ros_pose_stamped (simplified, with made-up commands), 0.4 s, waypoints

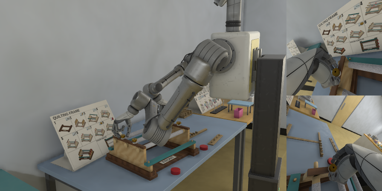R 514 -298 183, 0 0 -100, -79 -61 0, 30, tips 15 27 134, 25 74 135, 6 74 135, -11 44 71. L 617 68 183, -1 0 -100, -88 -47 1, 31, tips 15 -27 134, 25 -74 135, 7 -74 136, -11 -43 71. Base. Camera -211 1291 739, 48 -85 -22, -87 -49 -3
right_pose: {position: {x: 0.5140, y: -0.2985, z: 0.1831}, orientation: {x: 0.897, y: -0.441, z: -0.001, w: 0.001}}
right_gripper: {position: 0.0304}
right_thumb: {thumb_x: 0.0148, thumb_y: 0.0274, thumb_z: 0.1337}
right_index: {index_x: 0.0252, index_y: 0.0738, index_z: 0.1353}
right_middle: {middle_x: 0.0064, middle_y: 0.0744, middle_z: 0.1350}
right_ring: {ring_x: -0.0108, ring_y: 0.0435, ring_z: 0.0709}
left_pose: {position: {x: 0.6169, y: 0.0676, z: 0.1831}, orientation: {x: 0.857, y: -0.515, z: -0.003, w: 0.003}}
left_gripper: {position: 0.0309}
left_thumb: {thumb_x: 0.0147, thumb_y: -0.0270, thumb_z: 0.1343}
left_index: {index_x: 0.0252, index_y: -0.0741, index_z: 0.1352}
left_middle: {middle_x: 0.0066, middle_y: -0.0741, middle_z: 0.1356}
left_ring: {ring_x: -0.0107, ring_y: -0.0433, ring_z: 0.0711}
base: {forward: 0.0000, left: 0.0000, turn_left: 0.000}

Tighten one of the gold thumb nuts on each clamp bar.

right_pose: {position: {x: 0.5140, y: -0.2983, z: 0.1825}, orientation: {x: 0.897, y: -0.442, z: -0.001, w: 0.001}}
right_gripper: {position: 0.0303}
right_thumb: {thumb_x: 0.0148, thumb_y: 0.0269, thumb_z: 0.1338}
right_index: {index_x: 0.0252, index_y: 0.0737, index_z: 0.1353}
right_ring: {ring_x: -0.0108, ring_y: 0.0437, ring_z: 0.0711}
left_pose: {position: {x: 0.6178, y: 0.0662, z: 0.1823}, orientation: {x: 0.857, y: -0.515, z: -0.003, w: 0.002}}
left_gripper: {position: 0.0311}
left_thumb: {thumb_x: 0.0145, thumb_y: -0.0272, thumb_z: 0.1343}
left_index: {index_x: 0.0252, index_y: -0.0740, index_z: 0.1352}
left_middle: {middle_x: 0.0066, middle_y: -0.0734, middle_z: 0.1356}
left_ring: {ring_x: -0.0106, ring_y: -0.0433, ring_z: 0.0712}
